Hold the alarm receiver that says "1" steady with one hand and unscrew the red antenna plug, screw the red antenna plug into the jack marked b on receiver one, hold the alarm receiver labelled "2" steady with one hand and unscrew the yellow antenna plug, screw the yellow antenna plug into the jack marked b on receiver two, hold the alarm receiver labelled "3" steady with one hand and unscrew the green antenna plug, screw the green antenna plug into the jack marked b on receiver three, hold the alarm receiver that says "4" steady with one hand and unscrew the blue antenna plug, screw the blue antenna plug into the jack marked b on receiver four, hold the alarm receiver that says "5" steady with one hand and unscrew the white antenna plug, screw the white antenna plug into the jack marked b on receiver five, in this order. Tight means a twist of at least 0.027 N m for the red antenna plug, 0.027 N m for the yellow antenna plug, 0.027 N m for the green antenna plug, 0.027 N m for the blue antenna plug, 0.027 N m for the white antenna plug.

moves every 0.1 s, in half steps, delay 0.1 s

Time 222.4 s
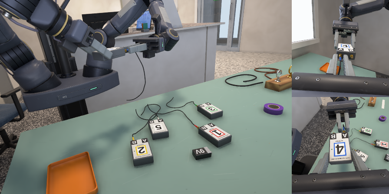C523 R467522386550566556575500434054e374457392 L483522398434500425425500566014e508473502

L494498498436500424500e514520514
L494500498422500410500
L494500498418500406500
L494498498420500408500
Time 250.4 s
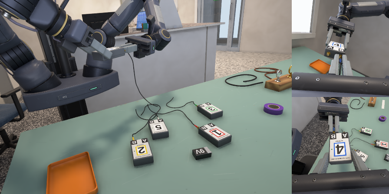C523 R467522386550566556575500434054e374457391 L475522401434501425425504566007e505468503

L496496502418502406500
L496496500418502406500
L496498500418502408500
L496498502418502408500
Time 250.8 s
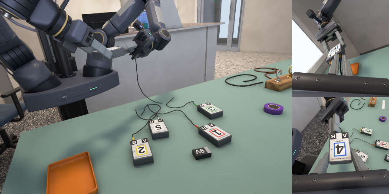C523 R466522386550566557575500434054e374457391 L475522401434501425456580540007e507472506

L498498502418502406500
L498498502418502406500
L498498502420500408500
L498498502420500408500e520536524
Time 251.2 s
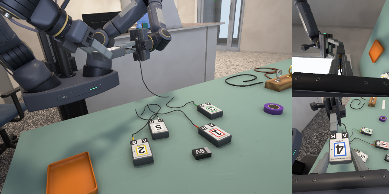C523 R467522386550566557575500434054e374457391 L475522401434501425520596483007e510476510

L498498502420502408500
L498498502420502408500
L498498502420500410500
L498498504430500422500
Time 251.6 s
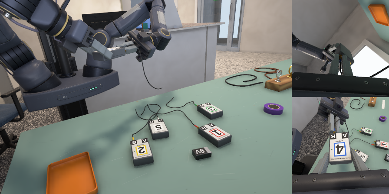C523 R467522386550566556575500434054e374457391 L475522401434501425569540440007e514485515

L498498504444500436500
L498498502466500462500
hold
hold
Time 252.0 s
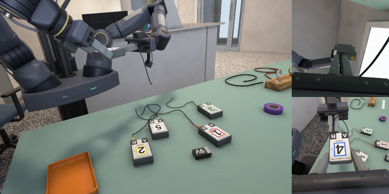C523 R467522386550566556575500434054e374457392 L475522402434500425575500434007e516490517

L498498502500500500500
hold
L498498502500500500510
L498498502500500500507
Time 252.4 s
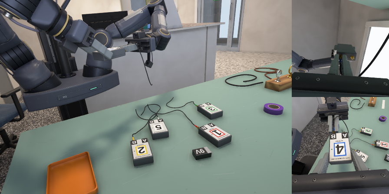C523 R467522386550566556575500434054e374457391 L475522402434500425575500434007e516490517

hold
hold
L498498502506500506500
L498500502532500538500
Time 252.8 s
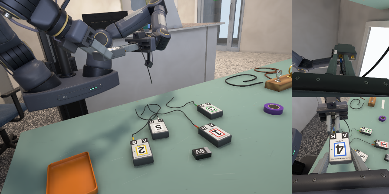C523 R467522386550566556575500434054e374457392 L475521402434501425575502434014e516489517

L498500500562500572500
L498498500576500588500
L496498500580500592500
L496498502582500594500
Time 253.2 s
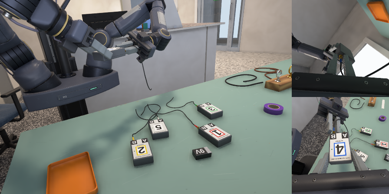C523 R467522386550566556575500434054e374457392 L475522402434500425553571454014e513481513

L498498500582500592500
L498498500580500590500
L498500500580500592500
L498500502580500594500
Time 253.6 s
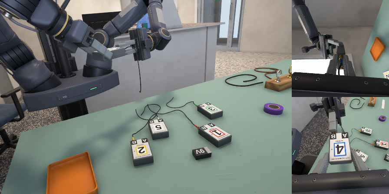C523 R467522386550566556575500434054e374457392 L475522402434501425492599508014e509474508

L498498502580500594500
L498498500580500592500
L496500500580500590500
L498500500582500592500
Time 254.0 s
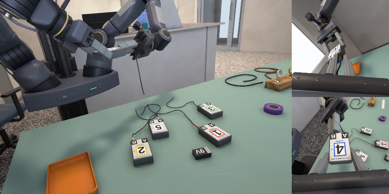C523 R467522386550566556575500434054e374457392 L475522402434500425436552557014e506470504

L498498502580500592500
L498498502580500592500
L496498500582500592500
L498498500580500592500
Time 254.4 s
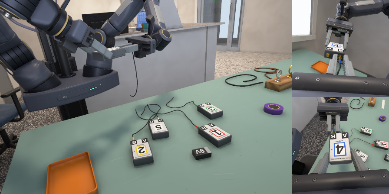C523 R467522386550566556575500434054e374457392 L475522402433500425430466563014e504467501

L498500500580498592500
L498500502580498590500
L496498502580500590500
L498498500582500594500
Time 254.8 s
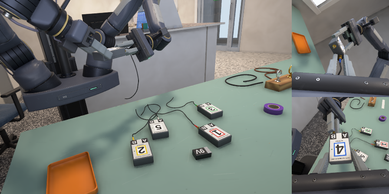C523 R467522386550566556575500434054e374457392 L475522402434500425476405521014e501464498

L498498500578500590500
L498498502568500578500
L498498502556500564486
L498500502534500538500
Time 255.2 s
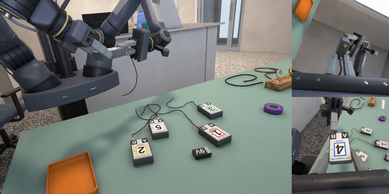C523 R467522386550566556575500434054e374457392 L475522402434500425532410472014e500463496

hold
hold
L498498500
hold
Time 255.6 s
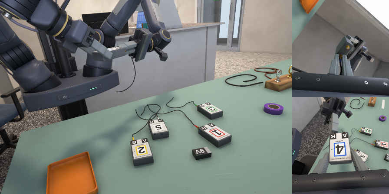C523 R467522386550566556575500434054e374457392 L475522402434500425537414466007e500463496

hold
hold
L498498502466500462500e508508508
L498498502434500426500
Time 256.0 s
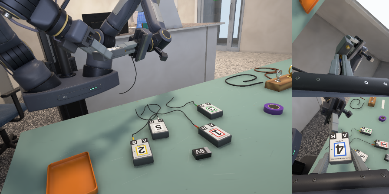C523 R467522386550566556575500434054e374457392 L475522402434500425529408474007e500463496

L498498502420500408500
L498498500420500408500
L496498500420500408500
L498498500420500408500
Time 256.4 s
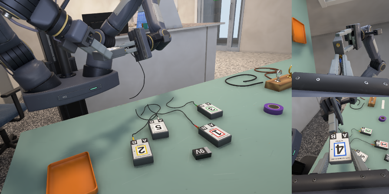C523 R467522386550566556575500434054e374457392 L475522401434501425464412531007e502465499

L498498502418500408500
L498498502418502408500
L496498502420502408500e514518514
L496498500420500408500
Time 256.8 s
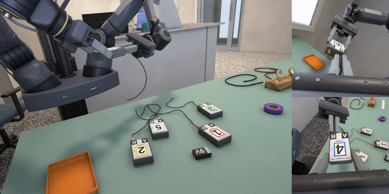C523 R467522386550566557575500434054e374457391 L475522402434501425426481565007e504467502

L496498500418500406500
L498498502420502410500
L498498502420502408500
L496498502418502406500
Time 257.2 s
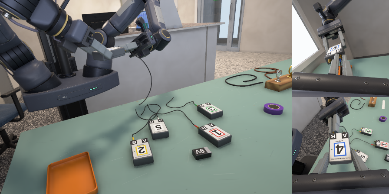C523 R467522386550566557575500434054e374457391 L475522401434501425444566550007e506470505

L496498502420500408500
L496498502420500408500
L496498500418502406500
L496498500420502408500e520532518
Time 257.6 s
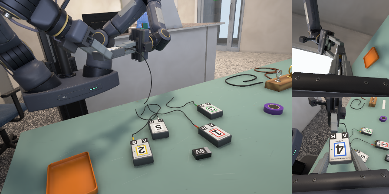C523 R467522386549566557575500434054e374457391 L475522401434501425503600498007e509474508

L496498502418502408500
L496498502420502408500
L496498502420500408500
L496498502420500408500
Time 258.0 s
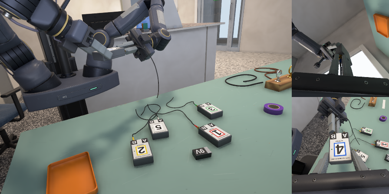C523 R467522386549566557575500434054e374457391 L475522401434501425561559447007e513481513

L498500502428502418500
L498498500442502434510
L498498500466500462507
L496498502488500488500
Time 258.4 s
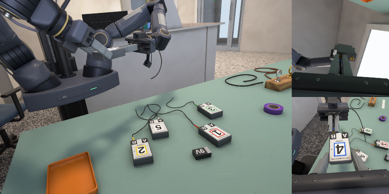C523 R467522386550566556575500434054e374457392 L475522401434500425575501434007e516488517

hold
hold
hold
hold
